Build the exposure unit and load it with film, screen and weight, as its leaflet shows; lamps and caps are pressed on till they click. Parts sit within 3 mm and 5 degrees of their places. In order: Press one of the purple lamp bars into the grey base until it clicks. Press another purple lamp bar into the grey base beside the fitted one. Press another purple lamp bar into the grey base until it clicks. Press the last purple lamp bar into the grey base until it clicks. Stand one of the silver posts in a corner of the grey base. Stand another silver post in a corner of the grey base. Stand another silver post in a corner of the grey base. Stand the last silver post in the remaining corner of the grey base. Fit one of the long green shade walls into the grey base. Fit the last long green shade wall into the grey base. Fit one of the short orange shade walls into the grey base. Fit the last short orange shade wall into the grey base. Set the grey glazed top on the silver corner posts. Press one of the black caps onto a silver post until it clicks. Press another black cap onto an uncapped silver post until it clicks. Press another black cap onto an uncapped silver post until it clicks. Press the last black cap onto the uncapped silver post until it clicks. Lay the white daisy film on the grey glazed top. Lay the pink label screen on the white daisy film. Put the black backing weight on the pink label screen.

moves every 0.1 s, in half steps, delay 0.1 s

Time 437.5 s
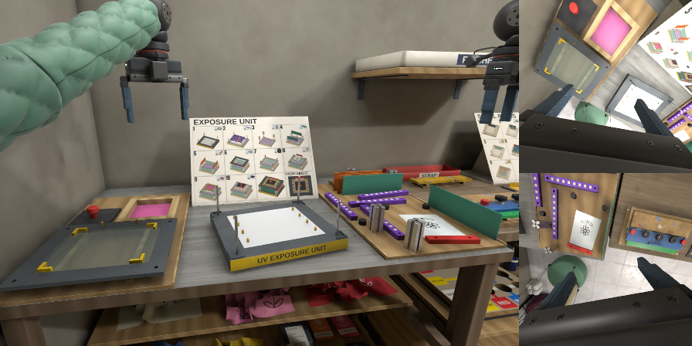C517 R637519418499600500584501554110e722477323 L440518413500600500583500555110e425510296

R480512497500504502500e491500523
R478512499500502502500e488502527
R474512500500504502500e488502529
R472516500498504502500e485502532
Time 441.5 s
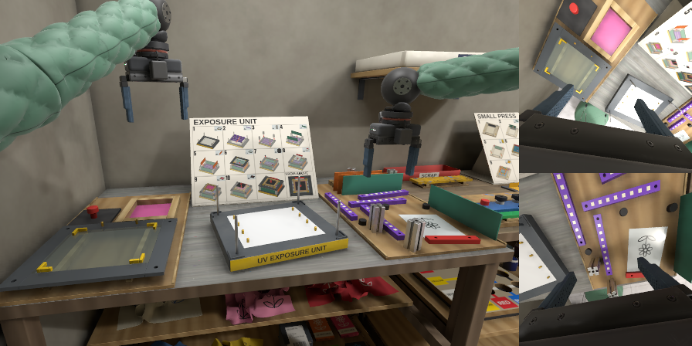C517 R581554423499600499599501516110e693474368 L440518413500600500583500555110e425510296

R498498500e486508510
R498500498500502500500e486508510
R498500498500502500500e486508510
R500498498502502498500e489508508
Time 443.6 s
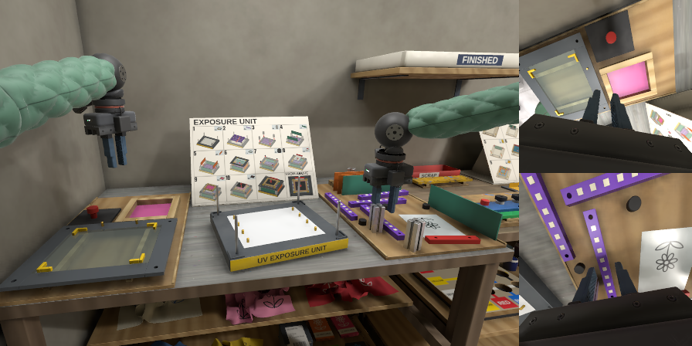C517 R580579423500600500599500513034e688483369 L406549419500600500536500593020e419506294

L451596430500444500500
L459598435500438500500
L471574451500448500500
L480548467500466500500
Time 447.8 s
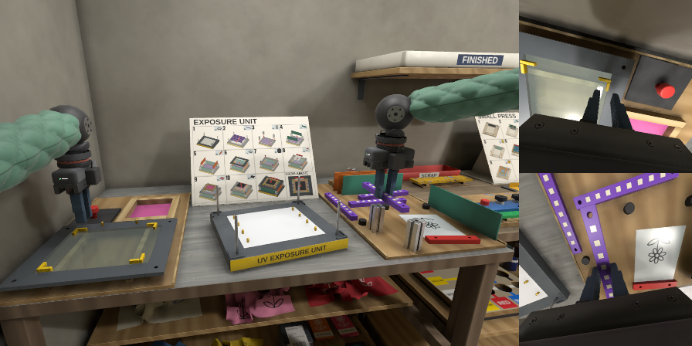C517 R579567423500600500599500514019e689480369 L394574401499600500484500599020e418524276

R456474500500468500500
R431488500500450500500e439542534
R407498503500436500500
R393504503500430500500
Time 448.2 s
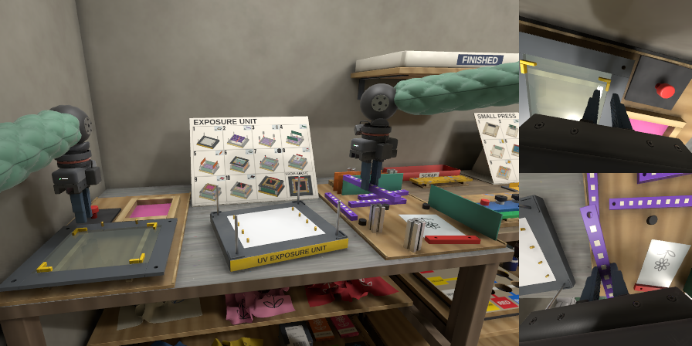C517 R567563424500600500591500542019e683483373 L394574401499600500484500599020e418524276

R385506500502428500500
R383506499502426500500
R387506500502426500500
R385506500500426500500
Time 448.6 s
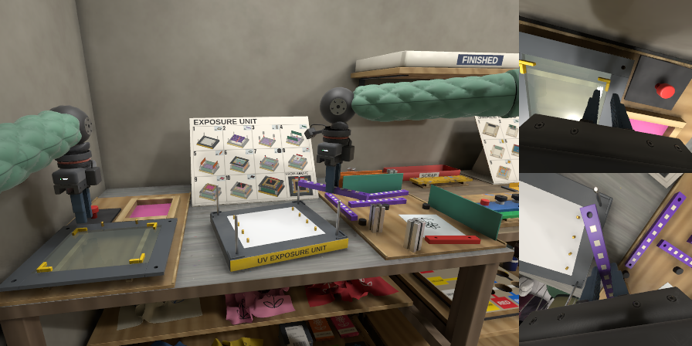C517 R542565425500600499556500583019e664495381 L394574402499600500484500599020e418524276

R385508502500424500500e381528540
R387508502502426500500
R389508502502428500500
R399508500502432500500
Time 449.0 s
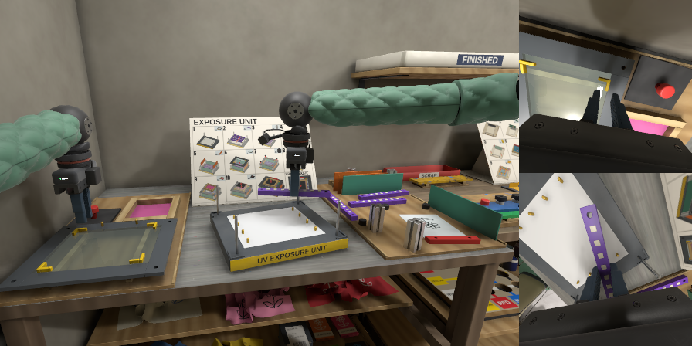C517 R518568426500600500503500600019e642500389 L394574401499600500484500599020e418524276

R421512501500446500500
R452522499500468500500
R474528498502484502500
R488530496502494502500
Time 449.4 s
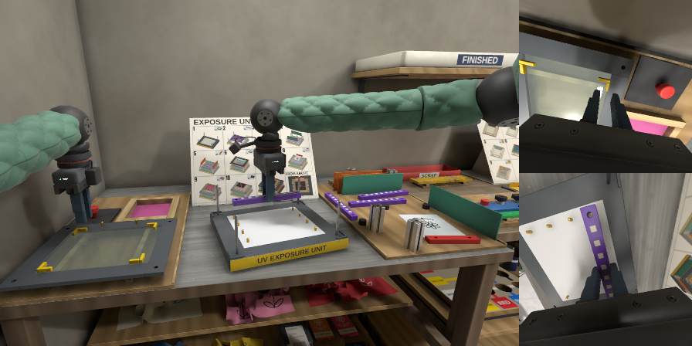C517 R502573426500600500469500595019e624503392 L394574401499600500484500599020e418524276

R496524497
hold
hold
hold
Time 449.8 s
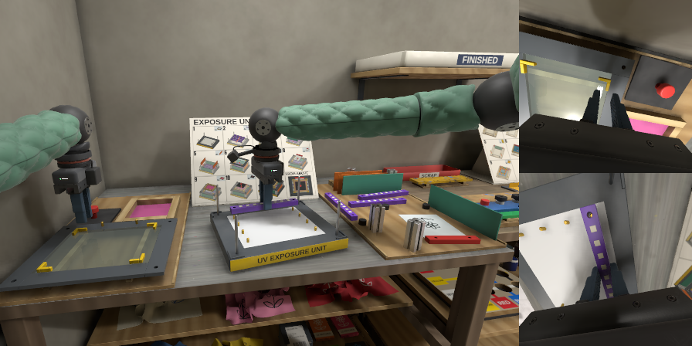C517 R502577426500600500468500595019e623505392 L394574401499600500484500599020e418524276

hold
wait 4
R500502498
R500508498
R501512496
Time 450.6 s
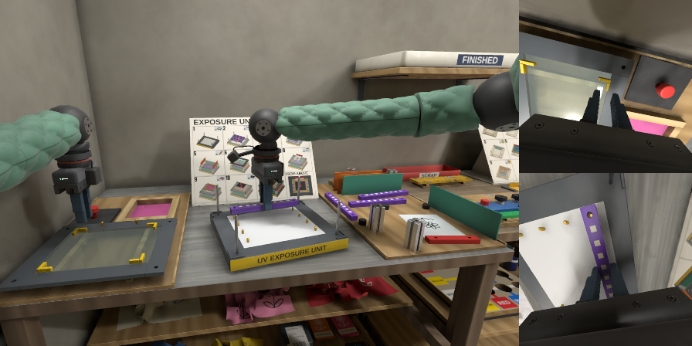C517 R502578426500600500468500595019e623505392 L394574401499600500484500599020e418524276

R499514496
R498508498
hold
hold
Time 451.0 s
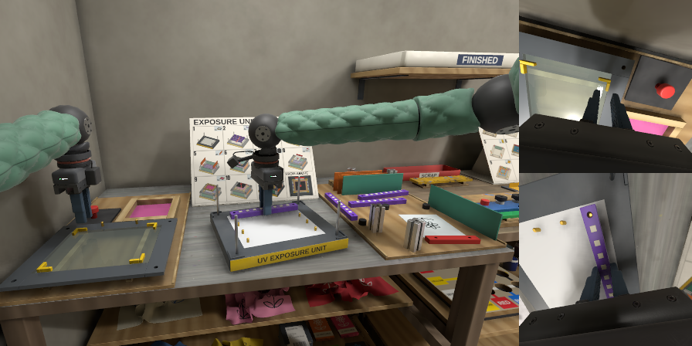C517 R502581426500600500468500595019e622506391 L394574401499600500484500599020e418524276

hold
R500502498
R500510498
R500516498
R500518498
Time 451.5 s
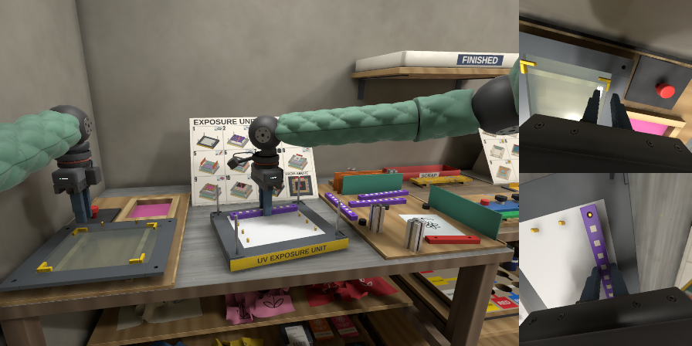C517 R501581426500600500468500595019e622507391 L394574401499600500484500599020e418524276

R502520498
R502518498
R502506498
R502494498
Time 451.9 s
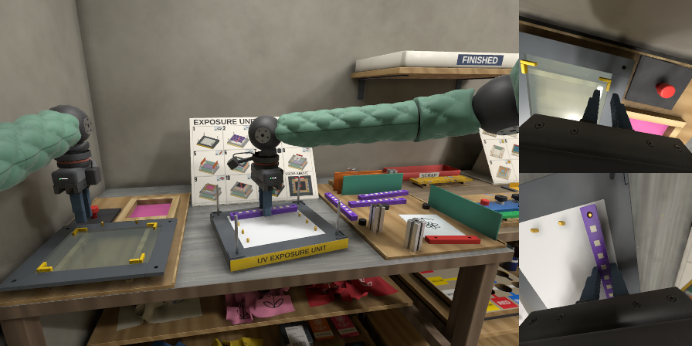C517 R501581426500600500468500595019e622507391 L394574401499600500484500599020e418524277

R502492498
hold
hold
R501494494
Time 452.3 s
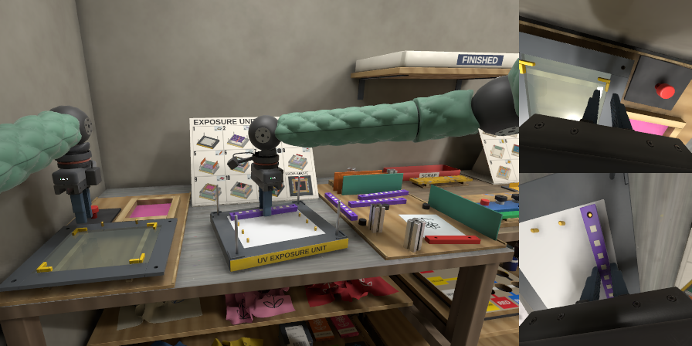C517 R501581426500600500468500595019e622507391 L394574402499600500484500599020e418524276

hold
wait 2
R501494496500500500510
hold
hold
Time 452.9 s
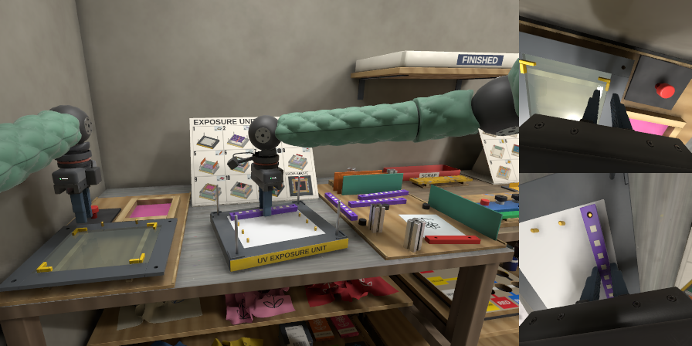C517 R501581426500600500468500595019e622507391 L394574401499600500484500599020e418524276

hold
R500490498
R500474500
R502448500
